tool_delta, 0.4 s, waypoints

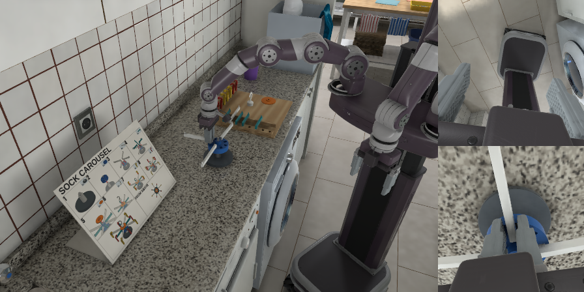R -37 875 1236, 1 100 0, 39 0 92, 17. L 443 691 770, 0 100 0, -60 0 80, 94. Base. Camera 971, 0 59 80, 100 0 0

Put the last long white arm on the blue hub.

R502539462500500525500 L500500500 B500500500
